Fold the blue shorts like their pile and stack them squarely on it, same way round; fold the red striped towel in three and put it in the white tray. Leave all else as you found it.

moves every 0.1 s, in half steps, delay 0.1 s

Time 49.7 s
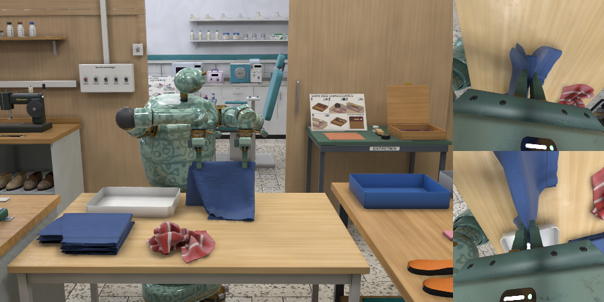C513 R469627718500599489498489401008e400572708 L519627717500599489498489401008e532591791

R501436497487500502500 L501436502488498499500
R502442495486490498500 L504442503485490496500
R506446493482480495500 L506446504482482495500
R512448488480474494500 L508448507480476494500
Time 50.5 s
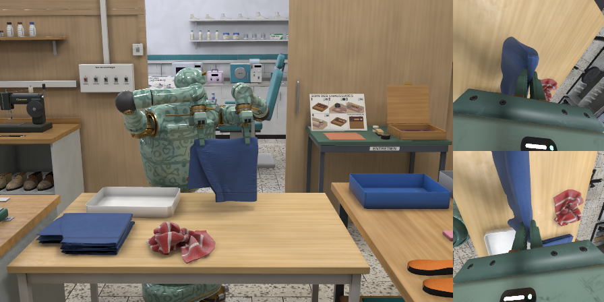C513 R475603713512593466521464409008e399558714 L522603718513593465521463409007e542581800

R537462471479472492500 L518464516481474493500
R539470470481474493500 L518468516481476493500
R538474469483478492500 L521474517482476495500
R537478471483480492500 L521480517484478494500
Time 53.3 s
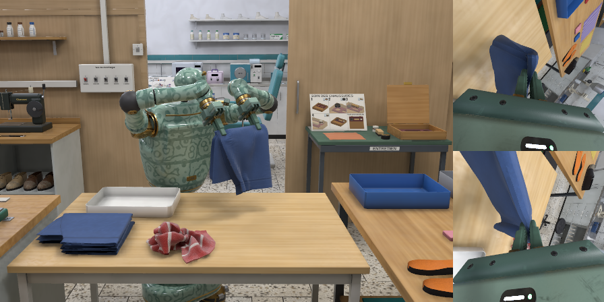C513 R495592696540577450548436440008e403560713 L534592726539577450547436439007e551575811

hold
hold
hold
hold
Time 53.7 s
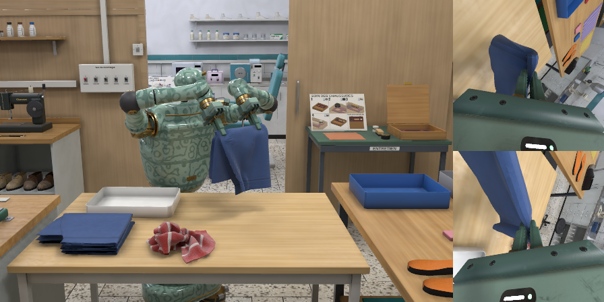C513 R495592696540577450548436440008e403560713 L534592726539577450547436439007e551575811

hold
hold
hold
hold
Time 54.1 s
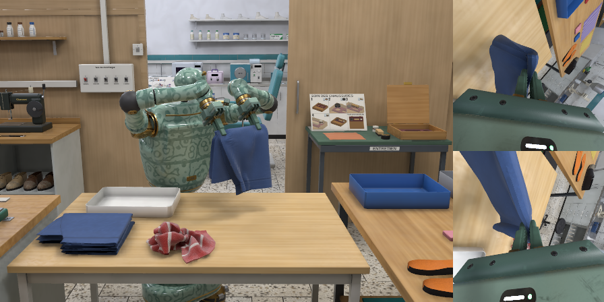C513 R495592696540577450548436440008e403560713 L534592726539577450547436439007e551575811

hold
hold
hold
hold
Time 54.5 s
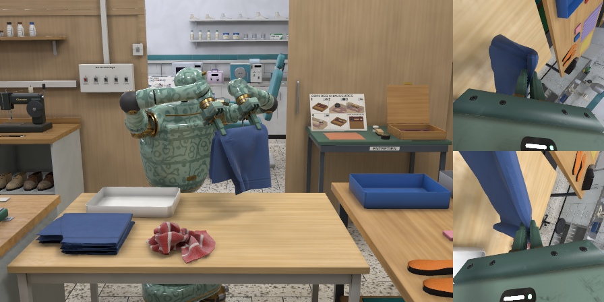C513 R495592696540577450548436440008e403560713 L534592726539577450547436439007e551575811

hold
hold
hold
hold
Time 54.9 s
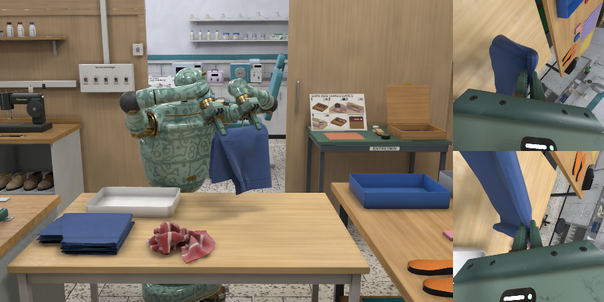C513 R495592696540577450548436440008e403560713 L534592726539577450547436439007e551575811

hold
hold
hold
hold
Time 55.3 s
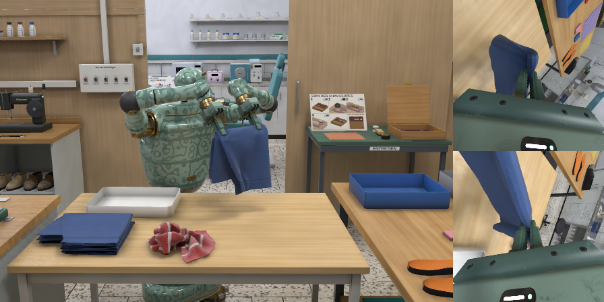C513 R495592696540577450548436440008e403560713 L534592726539577450547436439007e551575811

hold
hold
B500499497
B499495489
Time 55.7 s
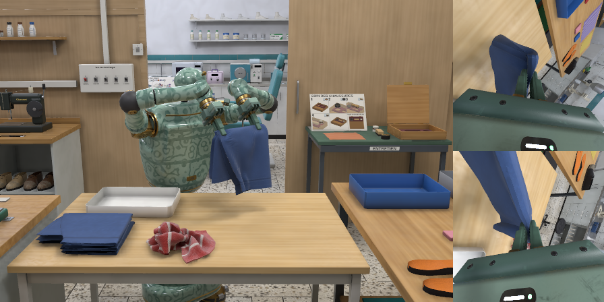C513 R495592696540577450548436440008e403560713 L534592726539577450547436439007e551575810

B498489477
L493496499499498498500 B498483464
R493498499 L493496499 B497479453
B496475443
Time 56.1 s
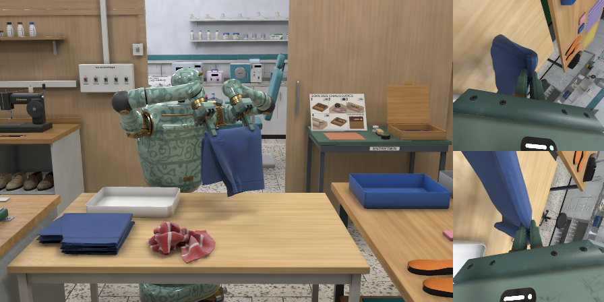C513 R483592690536577447544436437008e391560713 L523592718536577447544436437007e545575801

B495471435
B494468429
B494466425
B494465423
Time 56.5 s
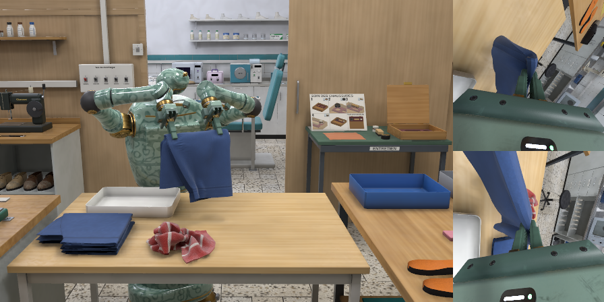C513 R436592676524577441529436429008e347560720 L482592694525577441529436429007e518574767

B494464422
B494466424
B494468428
B495470434
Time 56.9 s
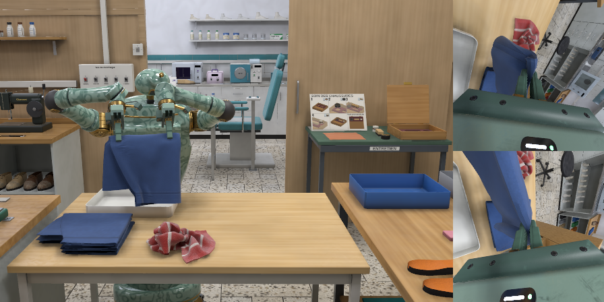C513 R385592672510577437512436424008e309560735 L433592680511577437512436424007e486574743

B496473442
B496478451
B497483462
B499488474
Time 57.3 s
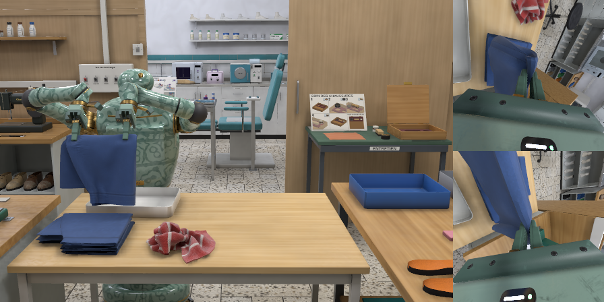C513 R348592677500577436500436423008e286560750 L397592676500577436500436423007e462574731

B500494487
hold
hold
hold
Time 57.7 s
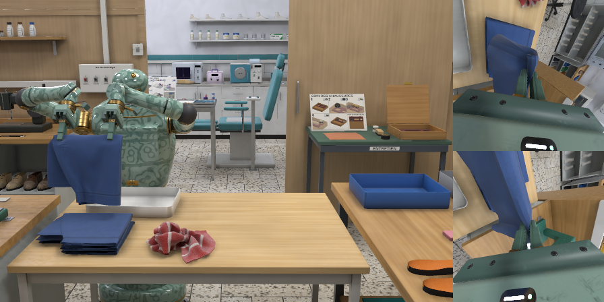C513 R340592678497577436497436423008e282560752 L390592676498577436497436423007e458574729

hold
hold
hold
hold
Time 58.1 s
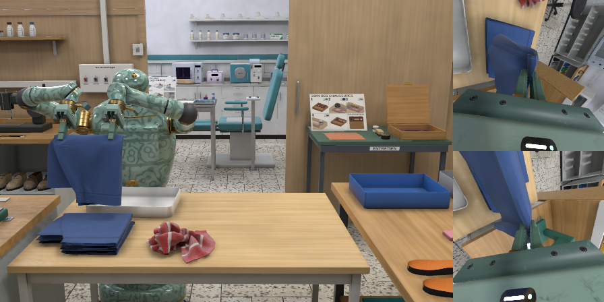C513 R341592678497577436497436423008e283560752 L390592676498577436497436424007e458574729

hold
hold
hold
hold
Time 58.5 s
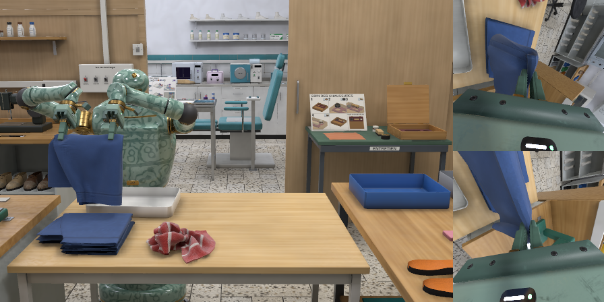C513 R341592678497577436497436423008e283560752 L390592676498577436497436424007e458574729

hold
hold
hold
hold
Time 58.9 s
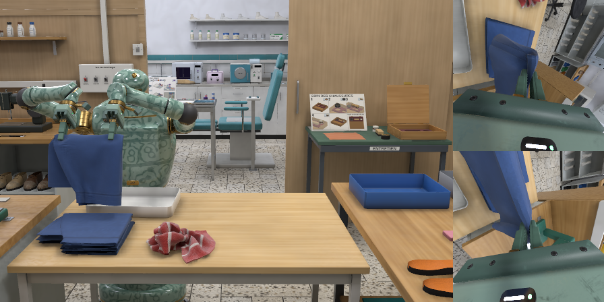C513 R341592678497577436497436423008e283560752 L390592676498577436497436424007e458574729

hold
hold
hold
R506498484494500501500 L506498484494500501500
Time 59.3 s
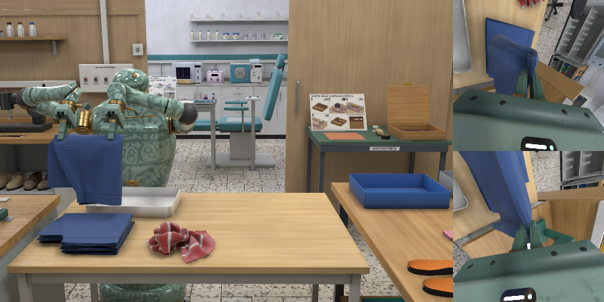C513 R341592678497577436497436423008e283560752 L390592676498577436497436424007e458574729

R510496464489500501500 L510496464488500499500
R513498452487500500500 L511496453485500501500
R511496448484500499500 L512496450485500501500
R511496444480498500500 L512496446482500500500
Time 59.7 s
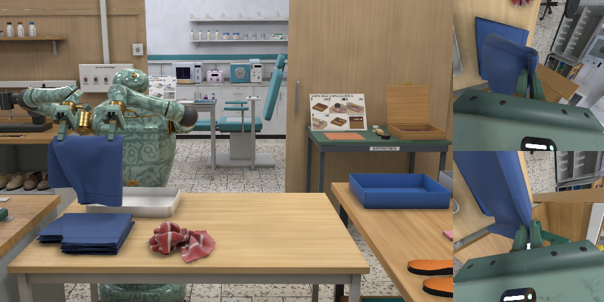C513 R343592670497572430497430428008e286562748 L392592669497571430498430429007e458579728

R513496439479498501500 L512496441479500501500
R514498431478498500500 L512496432476500500500
R516496426475498499500 L514496427476500500500
R513498421473498499500 L510496422474500501500
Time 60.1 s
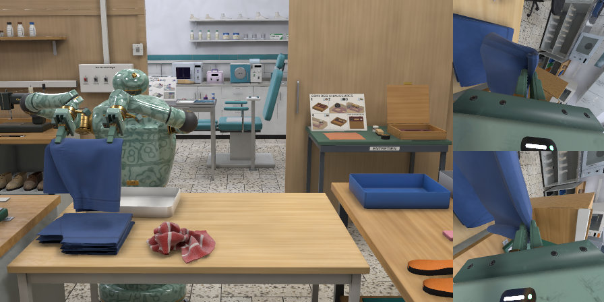C513 R345592656498561421498421439008e291567743 L395592655498561421498421439007e458585727

R512498419471500500500 L509496421471500500500
R510498418471500500500 L507498417470498501500
R507498417469498499500 L505500418470500501500
R504500420469498499500 L503502421470500501500
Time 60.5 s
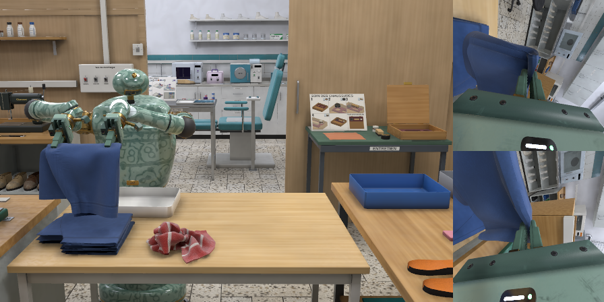C513 R347592638498545410499410455007e298574737 L396592637498545411499410455007e454590726

R504504425469500499500 L501502427467500500500
R503506432471500500500e540534481 L499506432470500501500e470514497
R502508439473500499500e541524485 L499508438472500502500e465510497
R498508445476500500500e549508488 L498506445474502501500
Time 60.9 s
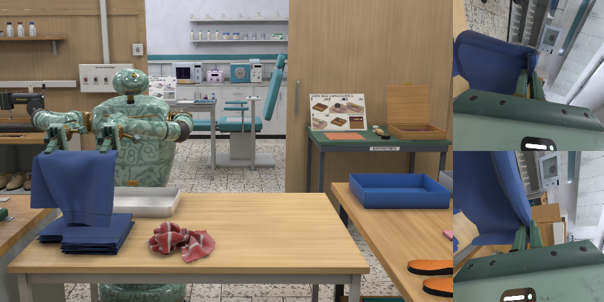C513 R347594622497525403499403475007e307582732 L397594621498525403500403475007e447593725

R498508450478498500500e558490492 L495508452478502500500
R497504457480498500500e565486493 L496508455480500500500
R496502464482500500500e566498495 L495506462483500501500
R499494479487500500500e546504498 L496502478489500501500
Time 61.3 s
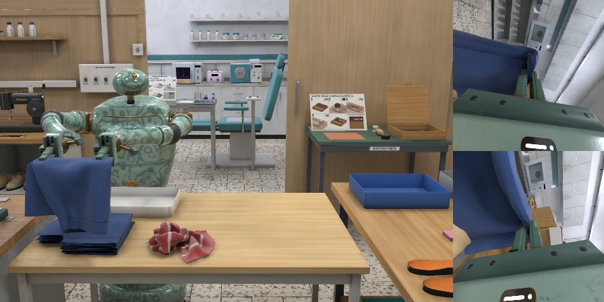C513 R347596612498512401500401488007e317580731 L396596611498512401500401488007e438595725

hold
R499494503
hold
L501496502498500501500
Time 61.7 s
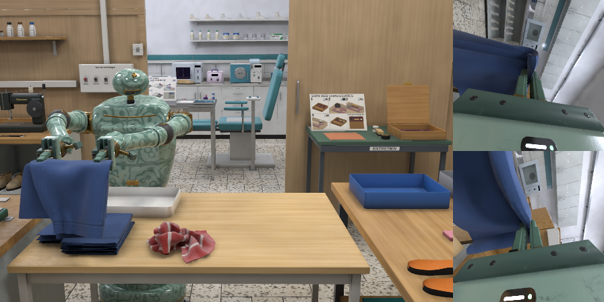C513 R347596609498507400500400493007e323581731 L396596608498508400500400492007e432595726

hold
L499496503
R499494503
hold
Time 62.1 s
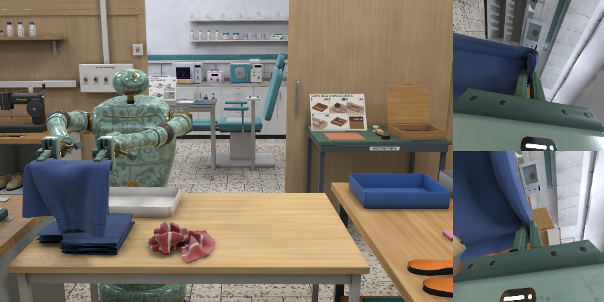C513 R347596609498507400500400493007e323581731 L396596608498507400500400493007e432595726

hold
hold
hold
hold
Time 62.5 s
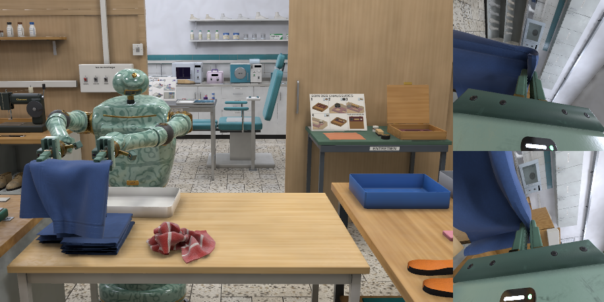C513 R346596609498507400500400493007e323581731 L396596608498507400500400492007e432595726

hold
hold
hold
hold
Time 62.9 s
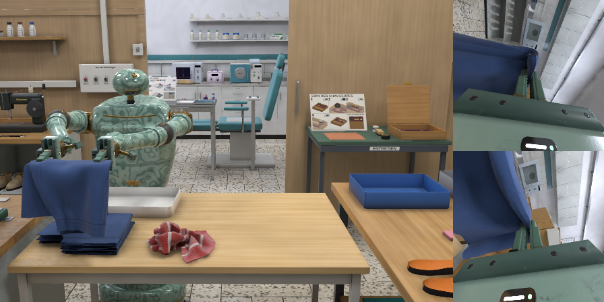C513 R346596609498507400500400493007e323581731 L396596608498507400500400493007e432595726

hold
hold
hold
hold
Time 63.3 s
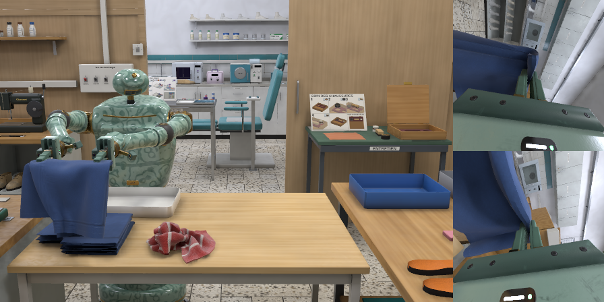C513 R346596609498507400500400493007e323581731 L396596608498507400500400493007e432595726

hold
hold
hold
hold
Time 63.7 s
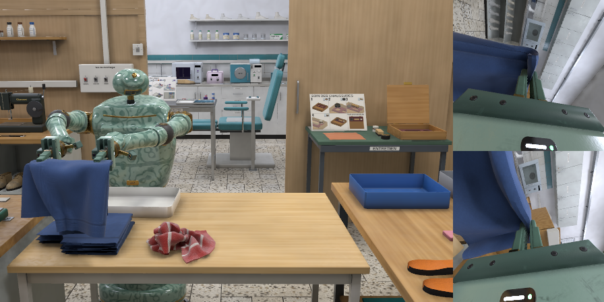C513 R346596609498507400500400493007e323581731 L396596608498507400500400493007e432595726

hold
hold
hold
hold
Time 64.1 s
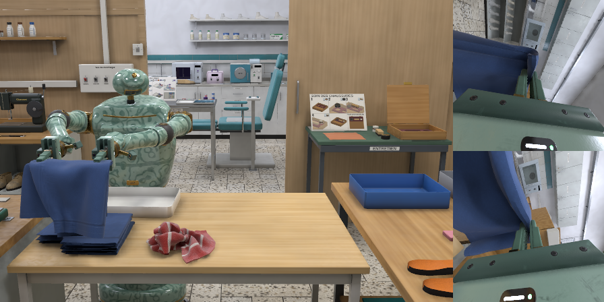C513 R346596609498507400500400493007e323581731 L396596608498507400500400493007e432595726

hold
hold
hold
hold
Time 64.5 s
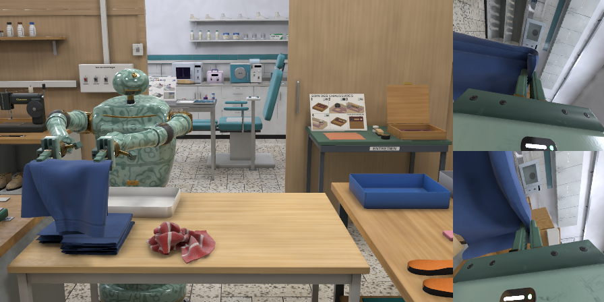C513 R346596609498507400500400493007e323581731 L396596608498507400500400493007e432595726

hold
hold
hold
hold
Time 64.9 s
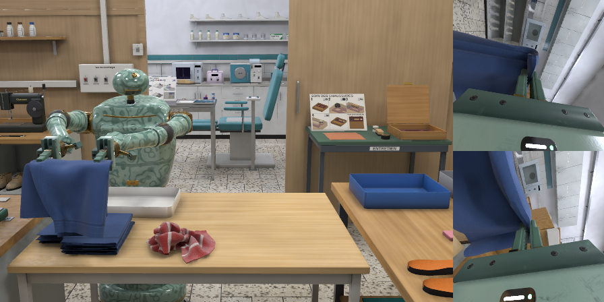C513 R346596609498507400500400493007e323581731 L396596608498507400500400493007e432595726

hold
hold
hold
hold
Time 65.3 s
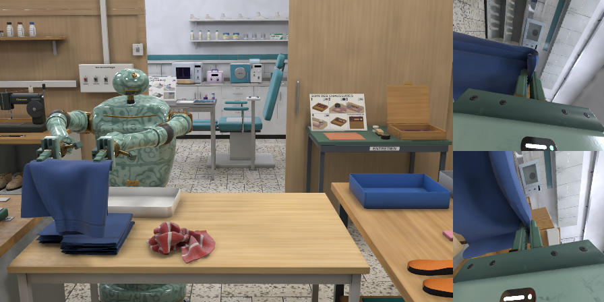C513 R346596609498507400500400493007e323581731 L396596608498507400500400493007e432595726

hold
hold
hold
R501512506503500501500 L501512506502500499500
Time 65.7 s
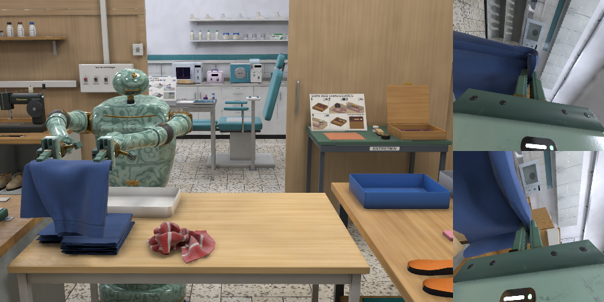C513 R346596609498507400500400493007e323581731 L396596608498507400500400493007e432595726

R501528511506500499500 L501528511504500500500
R500538513509500500500 L502538513507500501500
R500538513509500500500 L501538515509500500500
R498538514509500500500 L500536518509500500500
